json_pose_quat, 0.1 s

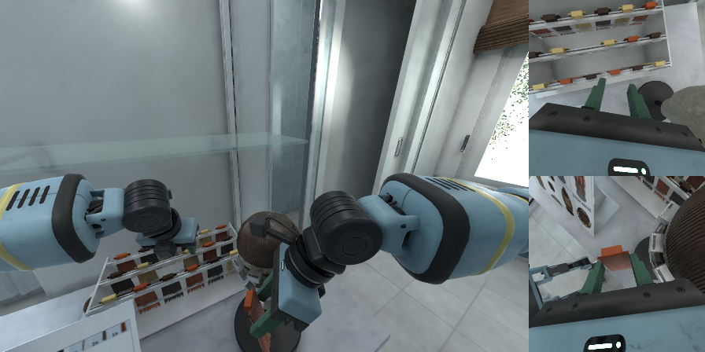R 415 -17 281, 9 50 -86, 98 -17 0, 46. L 595 179 257, 45 0 -89, 2 -100 1, 39. Base. Camera 212 -7 598, 94 -7 -34, -7 -100 0
{"right": {"position": [0.415, -0.017, 0.281], "rotation": [0.169, -0.739, -0.620, -0.201], "gripper": 0.046}, "left": {"position": [0.595, 0.179, 0.257], "rotation": [0.001, 0.972, 0.009, 0.233], "gripper": 0.039}, "base": [0.000, 0.000, 0.000]}

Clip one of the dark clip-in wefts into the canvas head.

{"right": {"position": [0.413, -0.022, 0.270], "rotation": [0.158, -0.768, -0.585, -0.207], "gripper": 0.034}, "left": {"position": [0.619, 0.155, 0.247], "rotation": [-0.016, 0.981, 0.100, 0.163]}}
